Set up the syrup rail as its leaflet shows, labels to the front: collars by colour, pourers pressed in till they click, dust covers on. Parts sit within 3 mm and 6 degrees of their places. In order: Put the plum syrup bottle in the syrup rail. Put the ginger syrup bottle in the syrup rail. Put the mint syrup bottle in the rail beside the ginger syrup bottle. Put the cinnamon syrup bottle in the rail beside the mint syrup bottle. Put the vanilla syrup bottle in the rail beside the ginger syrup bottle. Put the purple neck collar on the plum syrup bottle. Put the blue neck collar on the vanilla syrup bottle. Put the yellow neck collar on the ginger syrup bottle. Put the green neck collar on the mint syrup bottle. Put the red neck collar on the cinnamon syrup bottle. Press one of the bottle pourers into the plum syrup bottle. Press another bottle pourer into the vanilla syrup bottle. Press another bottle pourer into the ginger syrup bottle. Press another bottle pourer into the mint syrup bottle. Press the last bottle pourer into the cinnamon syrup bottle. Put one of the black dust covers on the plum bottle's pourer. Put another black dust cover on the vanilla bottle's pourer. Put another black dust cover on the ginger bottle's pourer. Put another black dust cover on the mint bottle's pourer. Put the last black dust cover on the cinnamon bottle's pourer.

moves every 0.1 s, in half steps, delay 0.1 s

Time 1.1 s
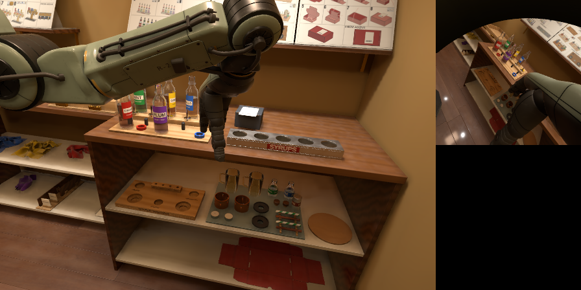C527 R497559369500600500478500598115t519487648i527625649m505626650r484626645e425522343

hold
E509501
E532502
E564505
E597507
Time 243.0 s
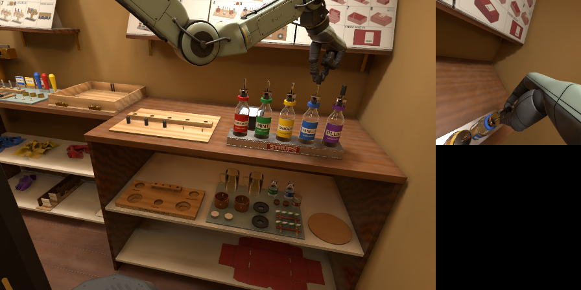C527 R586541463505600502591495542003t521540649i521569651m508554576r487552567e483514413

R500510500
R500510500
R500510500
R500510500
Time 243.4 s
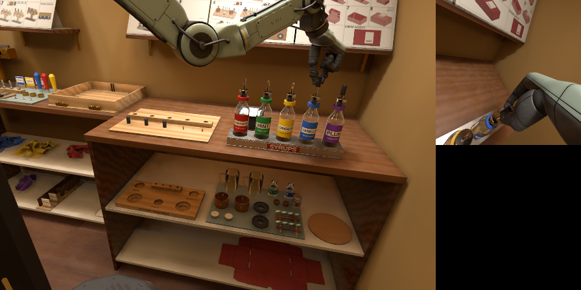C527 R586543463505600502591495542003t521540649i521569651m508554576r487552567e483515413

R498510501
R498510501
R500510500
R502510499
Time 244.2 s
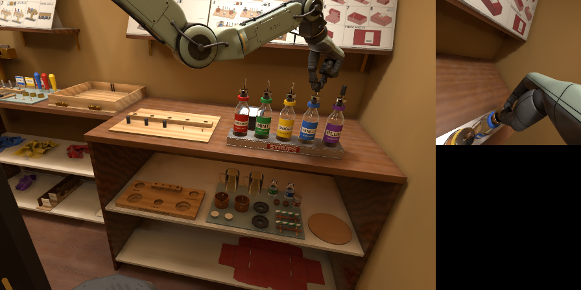C527 R586547463505600502591495542003t520540649i522569650m508554576r487552567e482516412

hold
hold
Rt501507498i501493498
Rt500502499i500498499
Rt500499500i500501500
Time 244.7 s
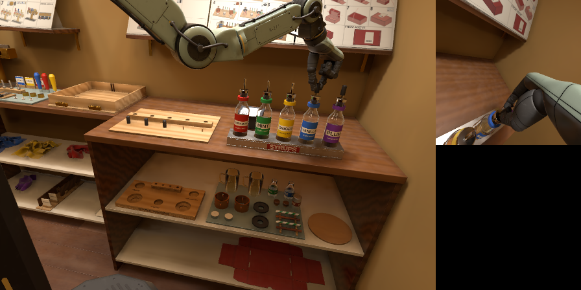C527 R586548463505600502591495542004t520539649i522570651m508554576r487552567e482516412

hold
Rt500499500i500501500
hold
Rt500497500i499503500
Rt500496500i499506500m500500502r500498504
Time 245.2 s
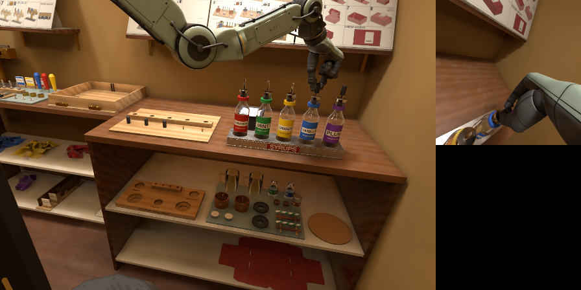C527 R586548463505600502591495542006t520538649i522571651m508554576r487552567e482516412

Rt500497500i499505500m500498508r500498506
Rt500499500m500499505r500499506
Rt500502500m499499508r500499507
Rm499500506r500499506
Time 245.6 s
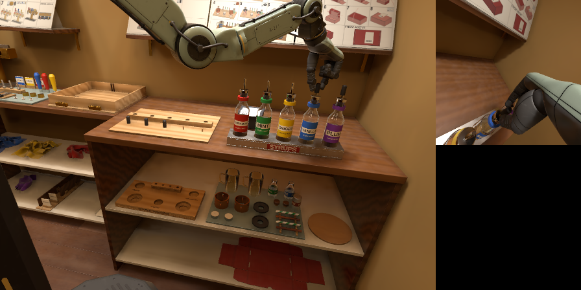C527 R586548463505600502591495542011t520535649i521577651m508553583r487550574e482516412

Rm500500506r500498505
hold
Rm500500502
R500496500t500498500i500501500
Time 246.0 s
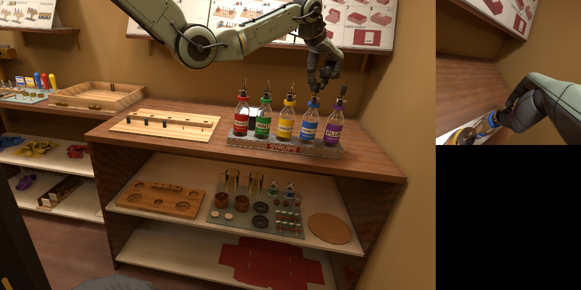C527 R586548463505600502591495542009t520536649i521577651m508552589r487548579e482516412

R500484500t500497500i500502500
R500470500
R494458501
R482454508
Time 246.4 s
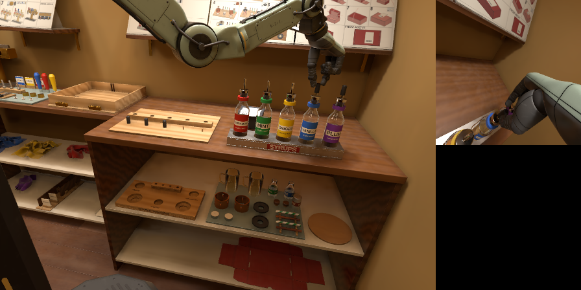C527 R586542463505600502591495542013t520533649i521578651m508552589r487548579e483515413

R454464525
R427482538
R412502547
R408516549
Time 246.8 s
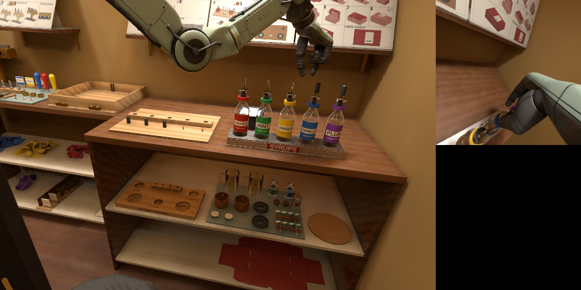C527 R572537470506600502591494542013t520533649i521579651m508552589r487548579e475521416

R410526548499498503500
R412532547
R412534544
R409534542
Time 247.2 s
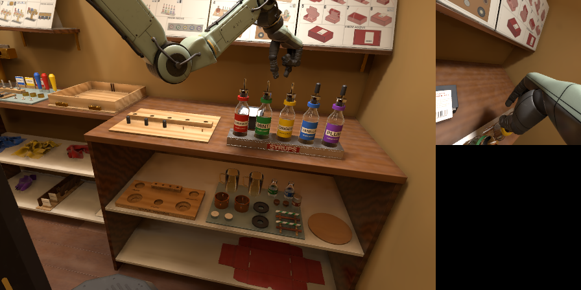C527 R554542479505600502590494542013t520533649i521579651m508552589r487548579e466527418

R407532538500498500500
R407532536
R407532531
R405532528499498503500
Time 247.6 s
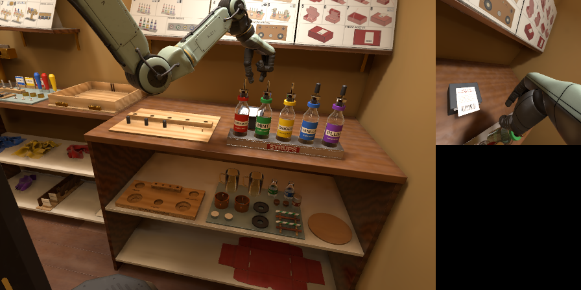C527 R531550488506600503590494543013t520533649i521579651m508552589r487548579e448537418

R404532526
R405530523
R403530520
R402528518
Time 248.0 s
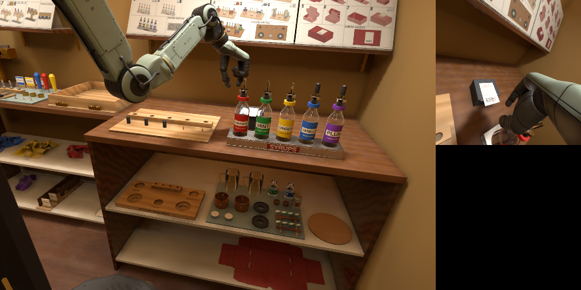C527 R509557494505600502590494544013t520533649i521579651m508552589r487548579e436542414

R402528515500498500500
R400528512
R399528510499498503500
R401526509499498503500
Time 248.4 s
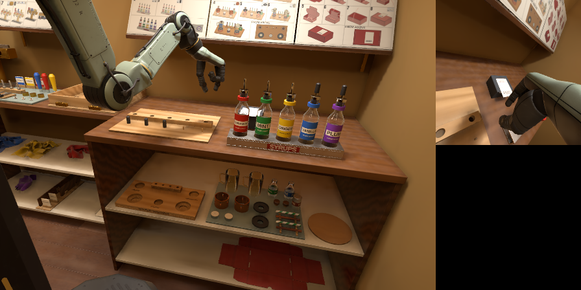C527 R490562496506600503589494544013t520533649i521579651m508552589r487548579e427545410

R403528508
R403532508
R403536508
R406540509501498502500
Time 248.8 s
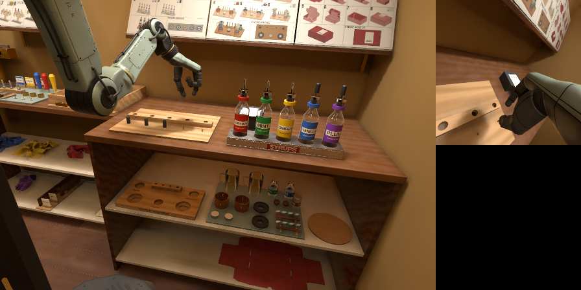C527 R465570498505600502589494545013t520533649i521579651m508552589r487548579e417548403

R411550506
R418560506499498503500
R434570506
R451576503
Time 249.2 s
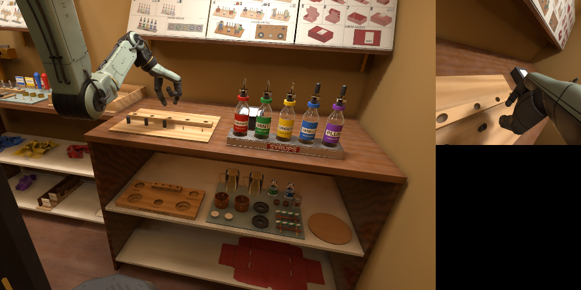C527 R447583500505600502589494546013t520533649i521579651m508552589r487548579e413549398

R473568502
R491556501
R498546501
R500542500
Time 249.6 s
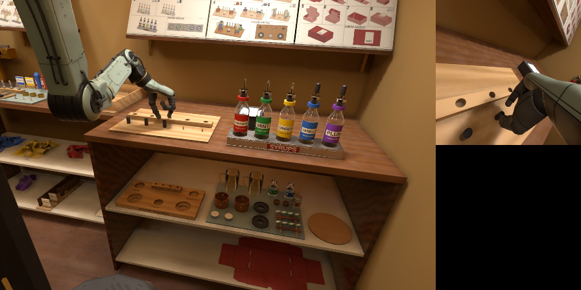C527 R443597500504600502589495546013t520533649i521579651m508552589r487548579e412550396

R499534498
R499524498
R500512500
hold
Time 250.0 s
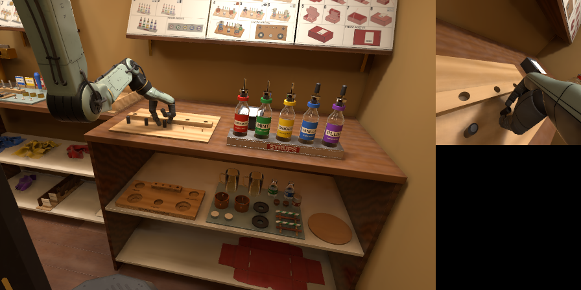C527 R443602500504600502589495546013t520533649i521579651m508552589r487548579e412550395

R502500499
hold
hold
Rt500501500i500498500
Rt500505500i501494500
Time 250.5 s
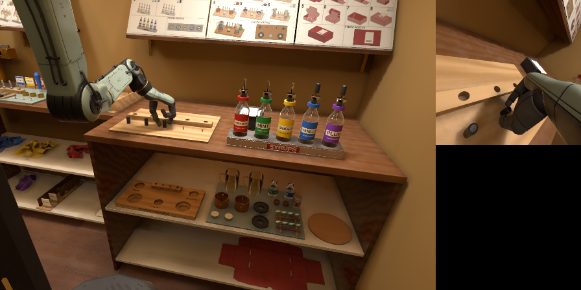C527 R443602500504600502589495546013t520533649i521578651m508552589r487548579e412550395

Rt500506500i501493500
Rt500505500i501493500
Rt500505500i501493500
Rt500505500i500495500
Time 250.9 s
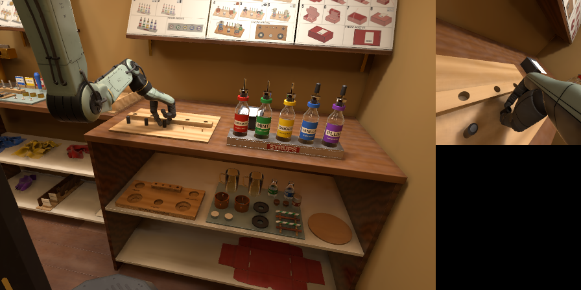C527 R443602500504600502589495546004t520539649i522571651m508552589r487548579e412550395

Rt500503499i500495498
Rt501507497i501492496m500500497r500501498
Rt501510496i502489495m500500496r500500496
Rt501511497i502490497
